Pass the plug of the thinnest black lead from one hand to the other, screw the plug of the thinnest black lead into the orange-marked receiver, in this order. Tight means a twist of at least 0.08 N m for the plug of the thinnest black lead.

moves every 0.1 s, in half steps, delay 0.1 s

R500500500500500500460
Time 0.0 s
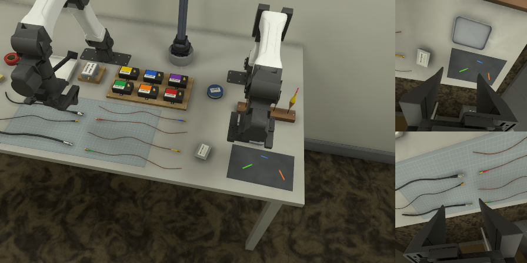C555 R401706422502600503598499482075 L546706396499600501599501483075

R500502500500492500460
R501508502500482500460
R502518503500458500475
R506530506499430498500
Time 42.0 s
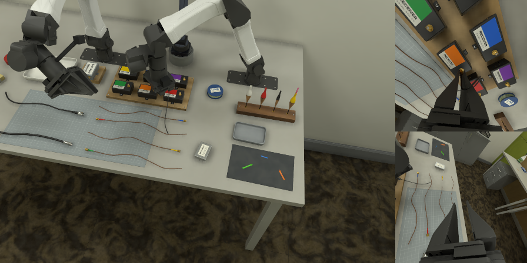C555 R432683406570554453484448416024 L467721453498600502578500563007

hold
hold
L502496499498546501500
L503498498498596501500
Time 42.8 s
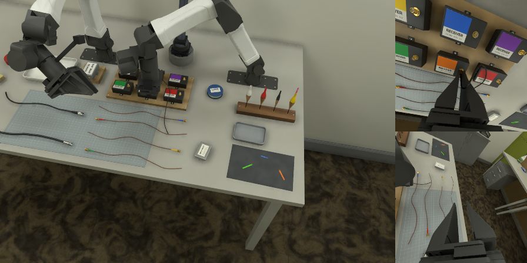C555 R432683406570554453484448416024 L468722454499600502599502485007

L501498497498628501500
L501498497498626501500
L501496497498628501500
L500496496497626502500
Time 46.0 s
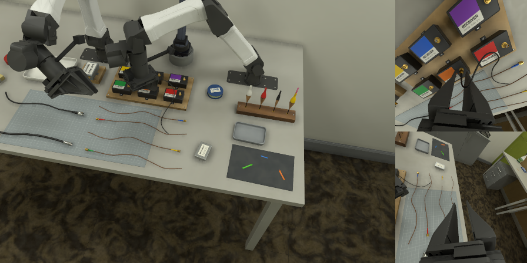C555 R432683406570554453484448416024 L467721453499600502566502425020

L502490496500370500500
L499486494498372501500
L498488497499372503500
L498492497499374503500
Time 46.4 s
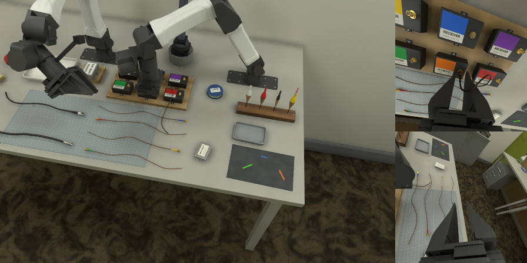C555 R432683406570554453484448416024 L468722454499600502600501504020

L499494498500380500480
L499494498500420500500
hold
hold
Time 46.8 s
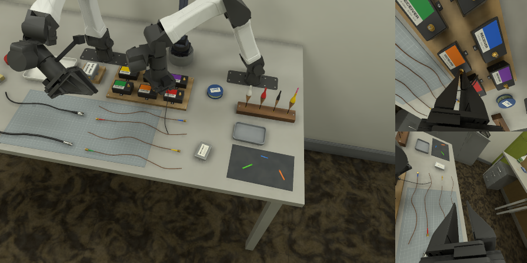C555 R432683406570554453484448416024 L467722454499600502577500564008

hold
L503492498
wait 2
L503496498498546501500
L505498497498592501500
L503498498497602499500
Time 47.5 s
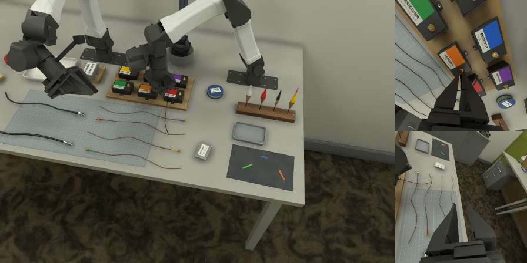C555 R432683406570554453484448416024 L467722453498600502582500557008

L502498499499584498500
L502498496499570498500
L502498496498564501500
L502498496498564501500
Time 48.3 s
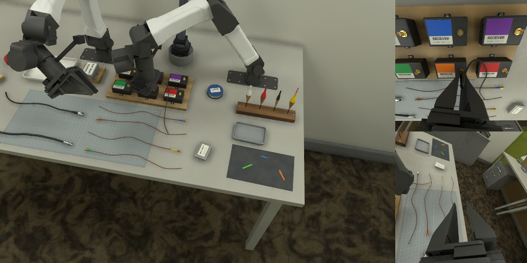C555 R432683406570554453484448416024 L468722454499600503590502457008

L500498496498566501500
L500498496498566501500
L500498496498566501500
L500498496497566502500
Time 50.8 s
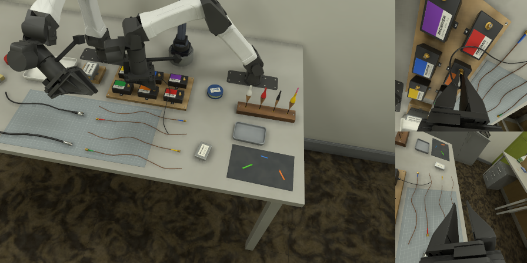C555 R432683406570554453484448416024 L468722454499600503510503401008

hold
hold
L502500499500508500522
hold
hold
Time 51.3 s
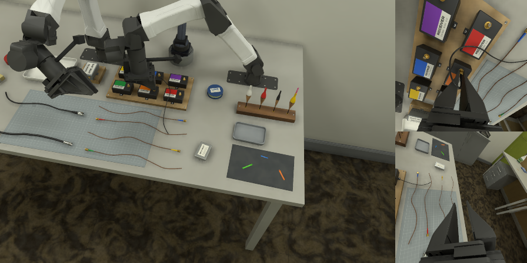C555 R432683406570554453484448416024 L468722454499600503509503400012

hold
L503494501498506501500
L503484501
L501460502497506507500
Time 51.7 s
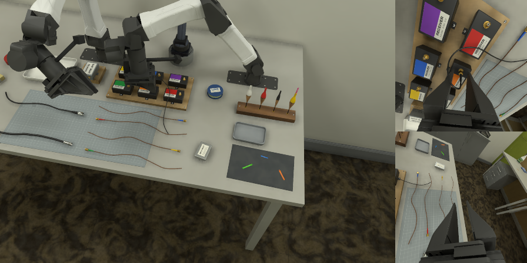C555 R432683406570554453484448416024 L468722454499600503507503400030

L498428501495504515500
L496402500494504520500
L501392502491504524500
L515398505491504527500
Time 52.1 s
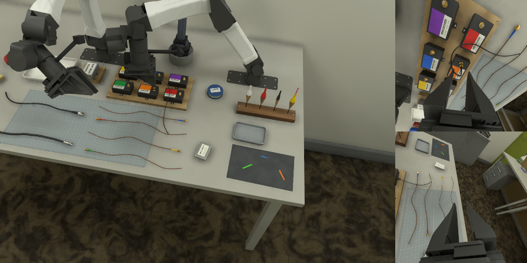C555 R432683406570554453484448416024 L468711454492600501506501400030

L534408509492502529500
L542428511493502523500
L534454509493502516500
L519476505495502510500
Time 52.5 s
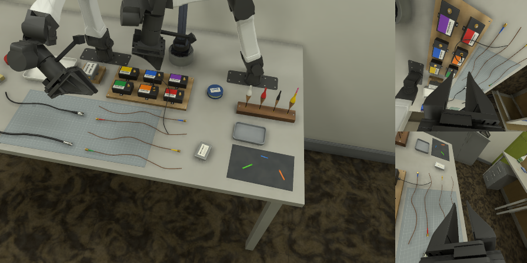C555 R432683406570554453484448416024 L474695455475597497506498400030

L509490504
hold
hold
hold
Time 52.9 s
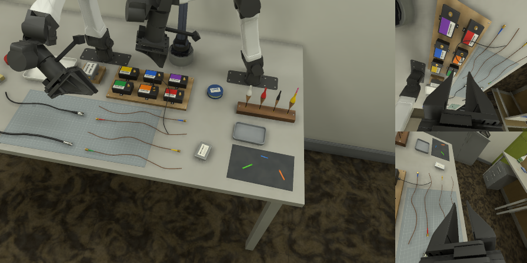C555 R432683406570554453484448416024 L475694456474596496506498400030

hold
hold
hold
hold
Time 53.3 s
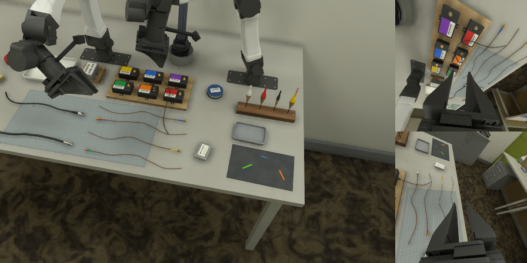C555 R432683406570554453484448416024 L475694456474596496506498400030

hold
hold
hold
hold
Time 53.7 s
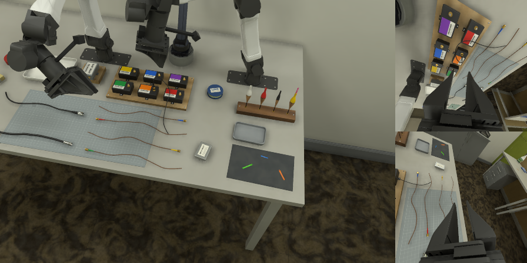C555 R432683406570554453484448416024 L475694456474596496506498400030

done
